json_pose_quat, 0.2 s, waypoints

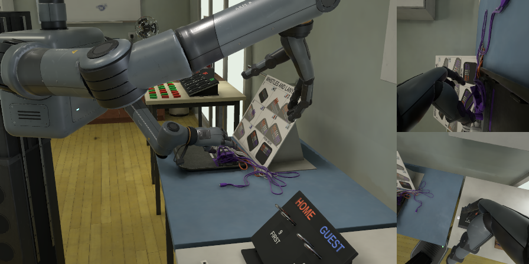R 589 -138 385, -62 24 -75, 78 15 -61, 96, tips 17 -13 122, 29 106 123, 6 107 125, -18 107 121. L 428 408 63, 34 76 -56, -92 13 -38, 46, tips 17 -4 124, 27 -90 126, 6 -44 74, -13 -41 66. Base. Camera 597 -975 558, -18 94 -30, 98 18 -1
{"right": {"position": [0.589, -0.138, 0.385], "rotation": [0.330, -0.639, -0.681, 0.136], "gripper": 0.096, "thumb": [0.017, -0.013, 0.122], "index": [0.029, 0.106, 0.123], "middle": [0.006, 0.107, 0.125], "ring": [-0.018, 0.107, 0.121]}, "left": {"position": [0.428, 0.408, 0.063], "rotation": [0.444, -0.641, 0.607, 0.156], "gripper": 0.046, "thumb": [0.017, -0.004, 0.124], "index": [0.027, -0.090, 0.126], "middle": [0.006, -0.044, 0.074], "ring": [-0.013, -0.041, 0.066]}, "base": [0.000, 0.000, 0.000]}

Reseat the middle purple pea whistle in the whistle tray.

{"right": {"position": [0.590, -0.138, 0.385], "rotation": [0.326, -0.641, -0.682, 0.134], "index": [0.029, 0.106, 0.124]}, "left": {"position": [0.428, 0.408, 0.045], "rotation": [0.447, -0.641, 0.605, 0.154], "gripper": 0.051, "thumb": [0.017, -0.001, 0.123], "index": [0.027, -0.092, 0.125], "ring": [-0.013, -0.041, 0.067]}, "base": [0.000, 0.000, -0.001]}
